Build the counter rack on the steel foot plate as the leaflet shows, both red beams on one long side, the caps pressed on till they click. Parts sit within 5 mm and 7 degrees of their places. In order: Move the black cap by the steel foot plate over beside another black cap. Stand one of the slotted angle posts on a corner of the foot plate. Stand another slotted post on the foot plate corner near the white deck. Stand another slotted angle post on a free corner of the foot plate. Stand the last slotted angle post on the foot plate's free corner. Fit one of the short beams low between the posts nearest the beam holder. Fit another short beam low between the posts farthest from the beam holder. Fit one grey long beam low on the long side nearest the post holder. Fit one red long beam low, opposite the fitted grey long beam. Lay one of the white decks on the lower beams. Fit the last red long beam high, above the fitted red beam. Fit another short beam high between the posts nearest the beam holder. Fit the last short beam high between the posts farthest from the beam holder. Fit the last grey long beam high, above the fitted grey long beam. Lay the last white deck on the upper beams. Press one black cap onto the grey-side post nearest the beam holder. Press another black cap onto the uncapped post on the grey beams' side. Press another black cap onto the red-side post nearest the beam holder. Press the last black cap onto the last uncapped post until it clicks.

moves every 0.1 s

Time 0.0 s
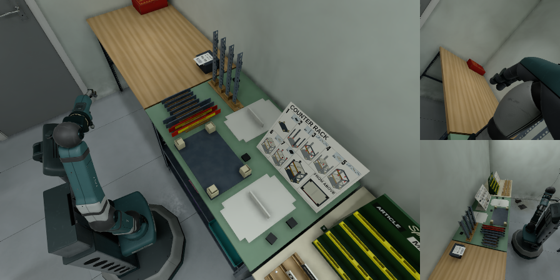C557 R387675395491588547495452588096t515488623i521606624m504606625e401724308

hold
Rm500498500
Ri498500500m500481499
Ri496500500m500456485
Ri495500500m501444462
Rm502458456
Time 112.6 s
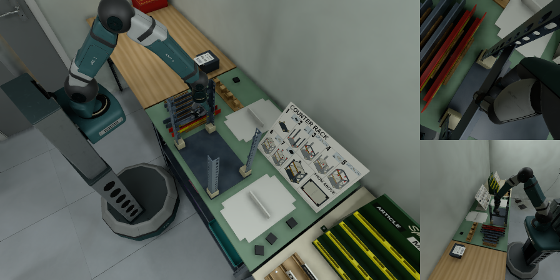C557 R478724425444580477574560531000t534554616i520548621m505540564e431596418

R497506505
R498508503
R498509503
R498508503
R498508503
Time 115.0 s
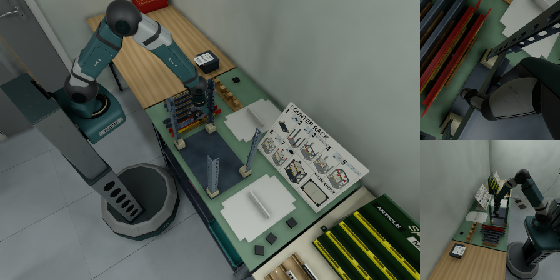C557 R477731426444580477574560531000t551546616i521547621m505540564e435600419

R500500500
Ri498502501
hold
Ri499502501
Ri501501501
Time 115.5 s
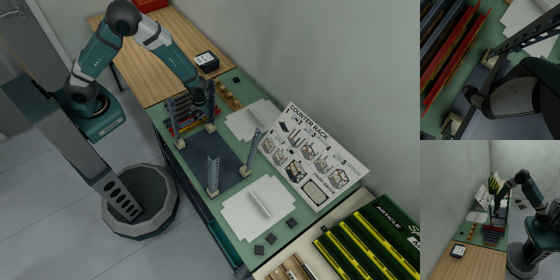C557 R477731426444580477574560531000t551549615i519548621m505540564e435600419

R500499500i502501501
R501493499
R501486498t500501500i502500500
R499477499500499500500t499501500i501499499
R496473501500496500500t497500501i500499499
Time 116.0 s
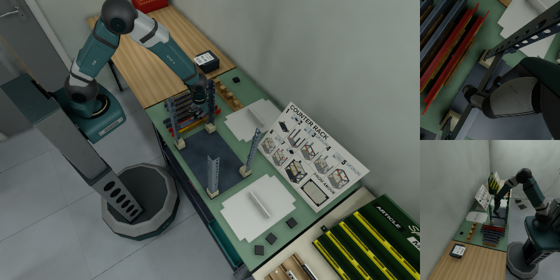C557 R477725425445580477574560531000t551549615i522548622m505540564e431597419

R487476505500487500500t496498503
R479484509500478500500t496498503i499500500
R476494518500470500500t497498503
R479504525500464500500t498498502
R483512531500461501500
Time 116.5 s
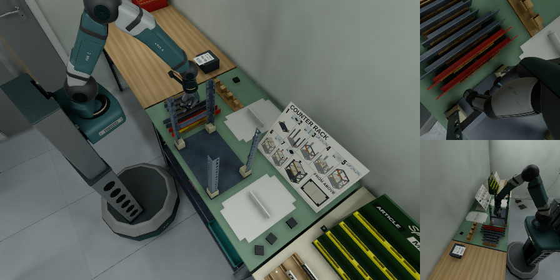C557 R468719431460580456554559559000t546547619i521548621m505540564e422591422

R485516533500460501500
R487518535500460500500
R488519535500460500500
R488520535500460500500
R489520534500461500500
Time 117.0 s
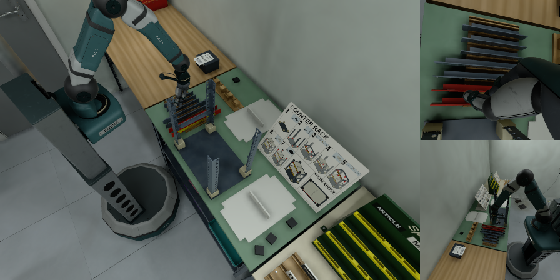C557 R463728449500580440500560580000t545546619i521548621m505540564e424595435

R489519533500460500500
R490518533500460500500
R490518533500460500500
R491518532500460500500
R491517531500460500500
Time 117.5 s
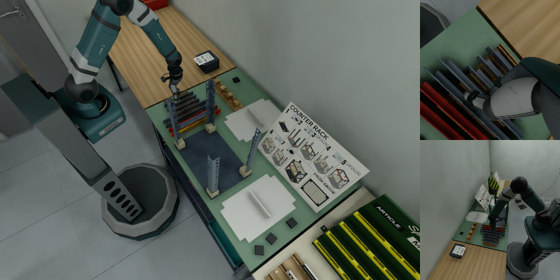C557 R458738467540580455447560559000t545546619i521548621m505540564e423601449

R491517530500460500500
R491516530500460500500
R492516530500460500500
R493517530501460500500
R494517529501461500500
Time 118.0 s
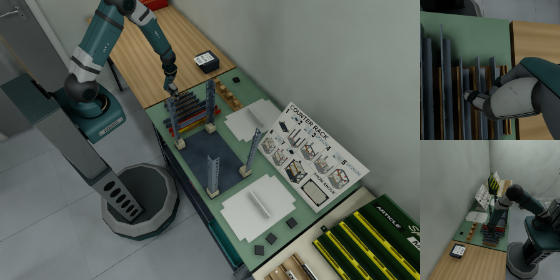C557 R454747484560580493420560509000t545546619i521548621m505540564e421608461

R494515527500462500500
R496513524500466500500
R497510517500475500500
R498506511501485500500
R499503505501493500500
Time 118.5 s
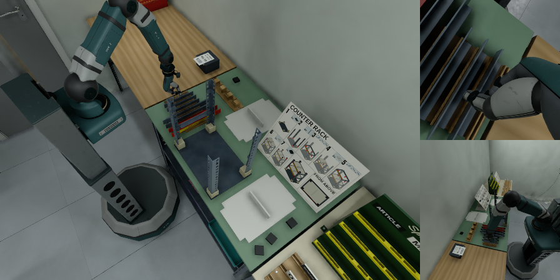C557 R452753496555580523426560468000t545546619i521548621m505540564e420613467

hold
hold
R500500500500500500500
Rt498509496
Rt499509496
hold
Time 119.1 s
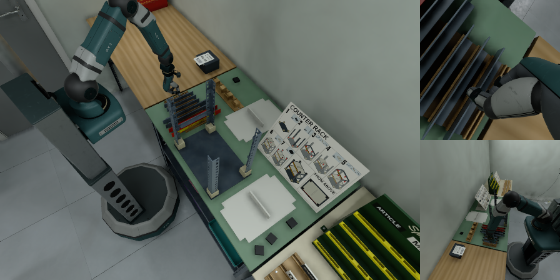C557 R452753497555580525427560467000t544553616i521548621m505540564e420614468

hold
hold
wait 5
R500502500
R500506500
R500512500
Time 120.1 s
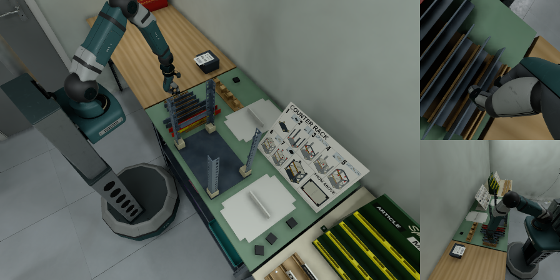C557 R452754497555580525427560467000t544555615i521548621m505540564e421615468

R500516501
R500517501
R500515500
R500511499
R500507498
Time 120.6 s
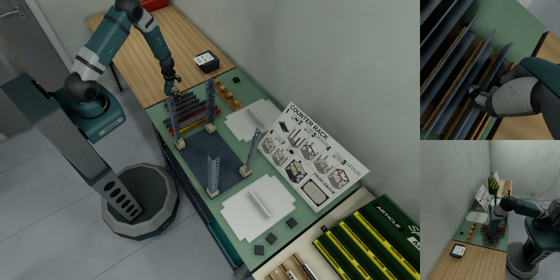C557 R452762497555580525427560467000t544555615i521548621m505540564e423621471

hold
R500501499
hold
hold
hold
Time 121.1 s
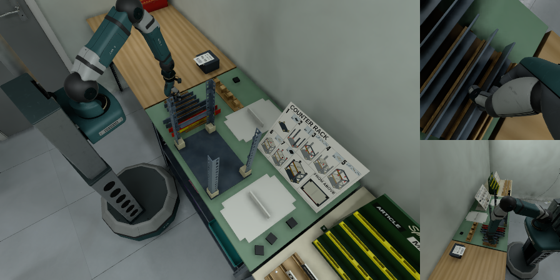C557 R452763496555580525427560467000t544555615i521547621m505540564e423621471

Rt483501502
hold
Rt484501502
Rt481503498
R500500501t481501499
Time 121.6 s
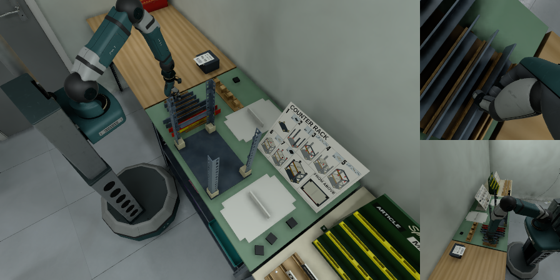C557 R452763496555580525427560467000t535554617i520548621m505540564e423621471

Rt481501499i501499500
hold
Rt482502499
Rt485502500
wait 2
R501494500
R502488498
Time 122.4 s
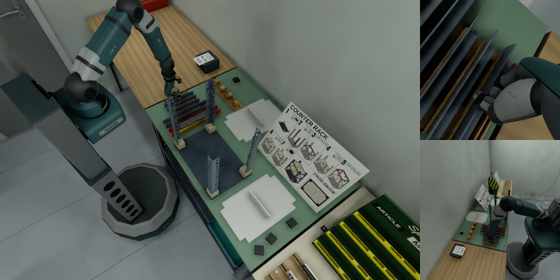C557 R452762496555580525427560467000t534553617i521547621m505540564e423621471

R502477497
R501469497500501500500
R501469497500505500500
R502473496500510500500
R505472492500519500500
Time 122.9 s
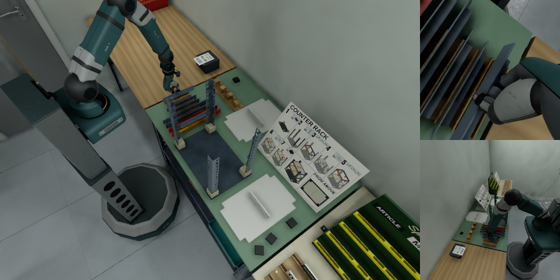C557 R453749495557580521425560472000t534553617i521547621m505540564e420610465

R508466487500528500500
R510460483500536500500
R512456480500542500500
R514454479500546500500
R515455478500547500500
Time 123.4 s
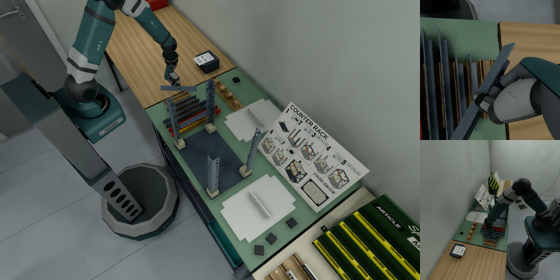C557 R459728484558580482424560525000t534553617i521547621m505540564e415597452

R516455478500546500500
R516455477500546500500
R516456477500546500500
R517456476500547500500
R518458475500547500500
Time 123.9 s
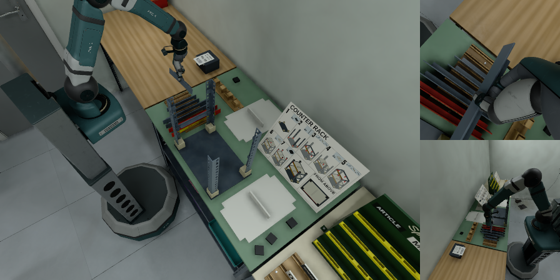C557 R466705471525580445468560573000t534553617i521547621m505540564e411589438

R518459474500547500500
R519460473500546500500
R519461472500546500500
R520463470500546500500
R520465468500546500500
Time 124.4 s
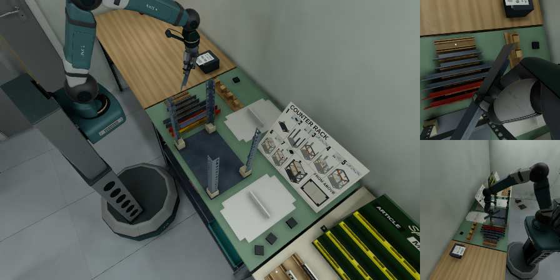C557 R474684456476580446534559573000t534553617i521547621m505540564e409585427

R521467466500547500500
R522470465500546500500
R523475464500546500500
R523478461500546500500
R524484458500546500500
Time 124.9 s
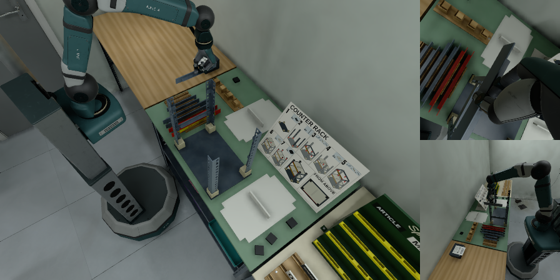C557 R485669439443581483577559523000t534553617i521547621m505540564e410584419

R526489456500546500500
R528498454500546500500
R528505453500546501500
R526513454500546501500
R524518456500546500500
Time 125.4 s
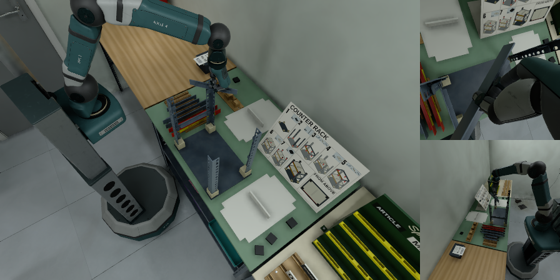C557 R500669417449580532567560458000t534553617i521547622m505540564e419588411

R520524461500546500500
R516530466500546500500
R511537472500545500500
R507543476500545500500
R504547479499546500500
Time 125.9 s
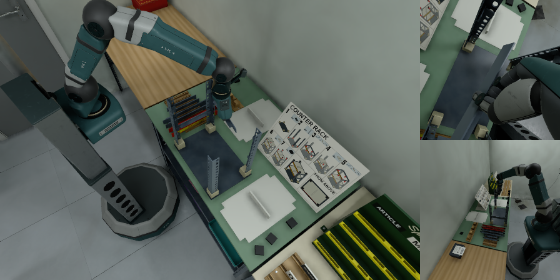C557 R509685401488580559513561421000t534553617i521547622m505540564e426593404

R502550481499547500500
R502548479499546500500
R502546476499546500500
R504540471499545499500
R505535468499544499500
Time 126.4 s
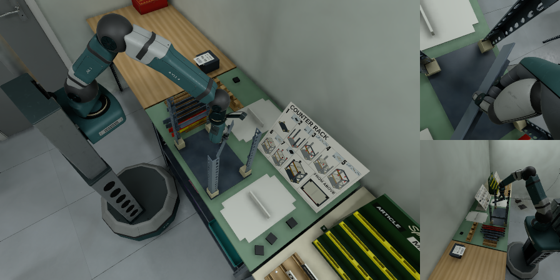C557 R513710388536580548450560437000t534553617i521547622m505540564e434600399

R506527469499538499500
R505520473500530499500
R504511480500521499500
R502506488500513500500
R501502495500506500500
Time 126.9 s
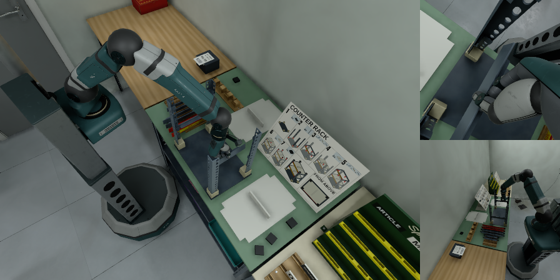C557 R516719375555580524427560468000t534553617i521547622m505540564e440607394

R500501498
hold
R499499500
hold
hold
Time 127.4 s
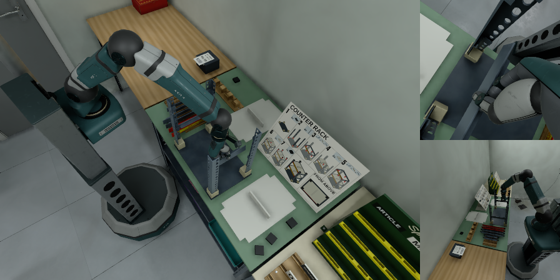C557 R517720374555580524426560469000t534553617i521547622m505540564e440607394

R502501498t491501500
R504502494
R507505488
R510507484
R510507484
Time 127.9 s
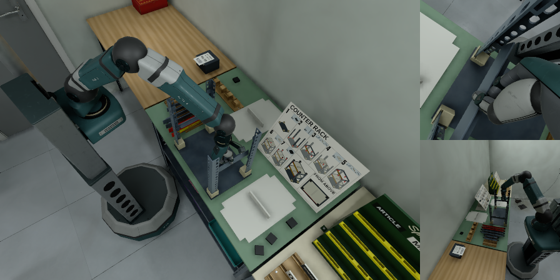C557 R520722369555580524426560469000t535552617i521547621m505540564e442610392

R509505486t493501501
R506504489
R504504492
R503506496
R502509498
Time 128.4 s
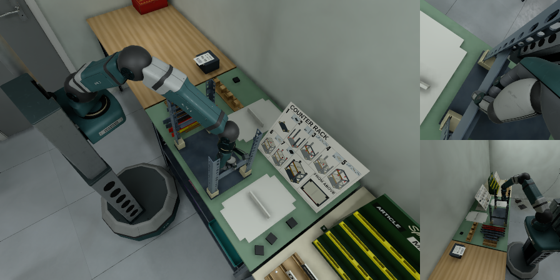C557 R523725365555580524426560469000t536552617i521547622m505540564e445615389

R502509497
R502507496
R502508496
R502508497
R501507499
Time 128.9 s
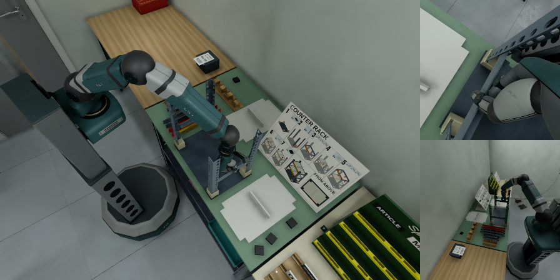C557 R523730364555580524426560469000t536552617i521546621m505540564e447619388

R500505500
R499504501
R499501502
hold
hold
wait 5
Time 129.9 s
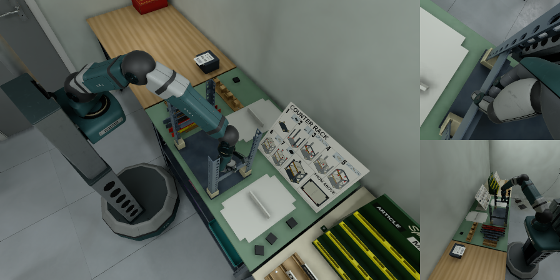C557 R523731364555580524426560469000t536552617i521547621m505540564e447619388

Rt510493501i499501500
Rt511490503i499502500
Rt511487503
R500501500t509496499i499503500
Rt507504496i500502500
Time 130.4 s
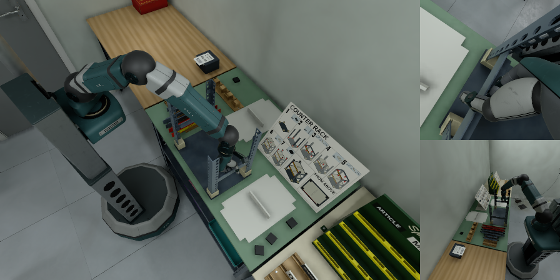C557 R523731364555580524426560469000t550542619i520548620m505540564e447619388

Rt504507496
Ri502501502
Rt499503499i501499502
Ri501498501
Ri501500501
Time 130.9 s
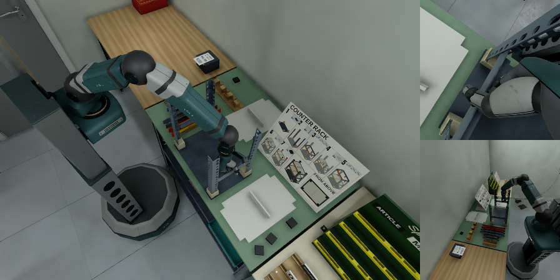C557 R523731364555580524426560469000t552548616i521546621m505540564e447619388

hold
Ri500503501
R500500500i499506501
R500499500i499508501
R499493501i498508501
